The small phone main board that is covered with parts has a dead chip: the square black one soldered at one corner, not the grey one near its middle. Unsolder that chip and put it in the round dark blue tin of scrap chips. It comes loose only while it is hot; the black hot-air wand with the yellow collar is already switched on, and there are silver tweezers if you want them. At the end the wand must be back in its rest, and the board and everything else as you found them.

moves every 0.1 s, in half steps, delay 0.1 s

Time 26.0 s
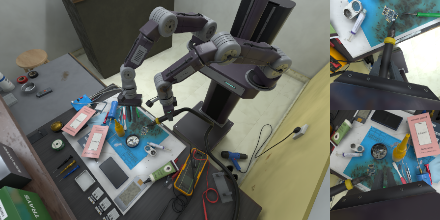C556 R458691363498593463400500507013e500588420 L509688368515599503483500598028e553589379

L520464501500498500500
L532452490497492501500
L545450474495482502500
L555460448491466504500
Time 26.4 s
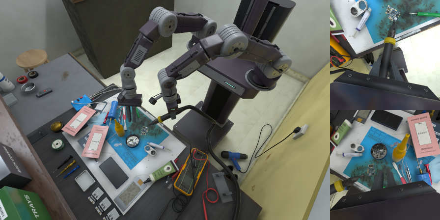C556 R458691364498593463400500507013e500588420 L513681366514599502479501598028e556583379

R504498500 L558474425487456507500
R514506496 L561484412485450508500
R524514493 L563486411484450509500
R537524490 L563488411484450509500
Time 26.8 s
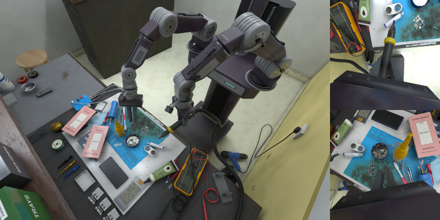C556 R460692363498593463400500507013e500588419 L525676351507600496450507586028e566571374

R545530488 L563490411484450509500
R542528489 L562494413485448508500
R531524494 L562496413484448509500
R517522498 L561498410484450509500
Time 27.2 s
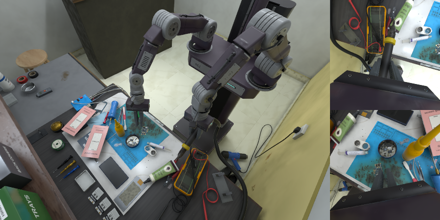C556 R468699360497593463400500507013e503589415 L539675330502599485419511558028e577565366

R506520501 L563500411484450509500
R502510501 L563504411484450509500
L562506413484450509500
L562508413484450509500
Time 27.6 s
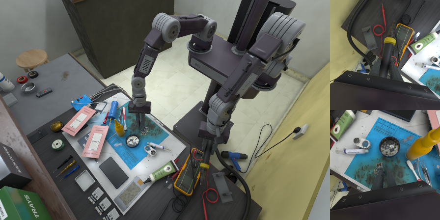C556 R469702360498593463400500507013e502591415 L550676313502597476405509529028e581564361

L563512411484450509500
L563516411484450509500
L559522418484454509500
L542542443487468507500
